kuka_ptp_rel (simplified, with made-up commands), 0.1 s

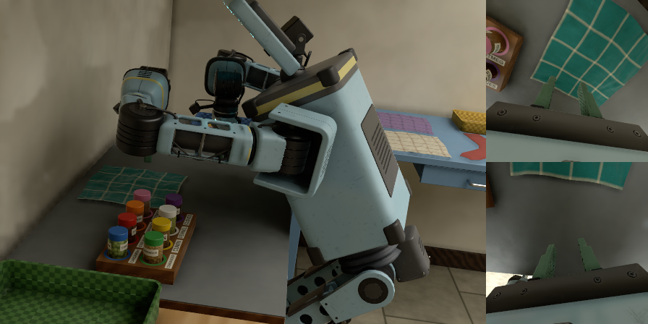R joints 130 10 -84 123 -79 92 -99, 308 15 128, -1 0 -100, 54 -84 -1, 39. L joints 128 33 -86 107 -84 96 -74, 484 123 129, 2 0 -100, 53 -85 0, 40. Torso joints 338. Base. Camera -189 1537 720, 25 -90 -35, -95 -31 11

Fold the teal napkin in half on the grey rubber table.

R: PTP_REL {A1 -0.07, A2 -0.65, A3 -0.23, A4 -1.04, A5 -0.25, A6 -0.02, A7 0.08}
L: PTP_REL {A1 -0.17, A2 0.22, A3 -0.03, A4 -0.55, A5 -0.23, A6 -0.05, A7 -1.28}
